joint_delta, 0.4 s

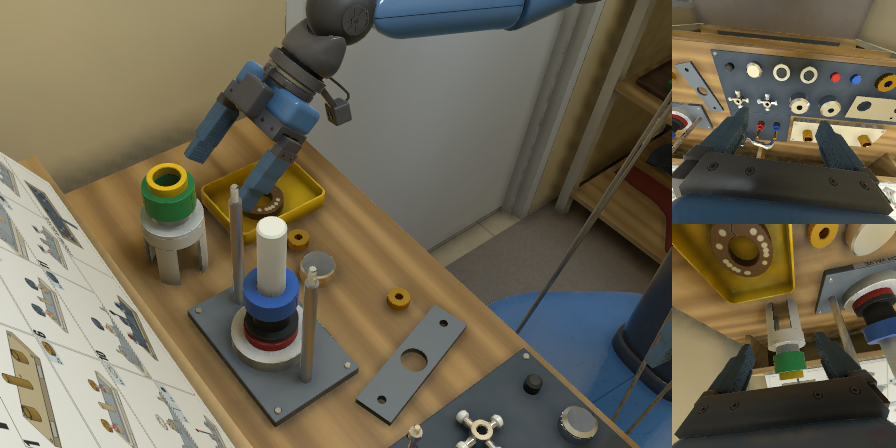R joints 10 11 84 14 -52 -20, 659 -271 107, 71 7 -71, -10 100 0, 86. L joints 1 0 123 0 -107 -1, 467 221 185, 28 0 -96, 0 100 0, 94. Torso joints 757. Base. Camera 916 297 703, -41 -54 -73, -84 54 6

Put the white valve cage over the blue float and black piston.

R498510484496507503500 L499500499500500500500 B500500500
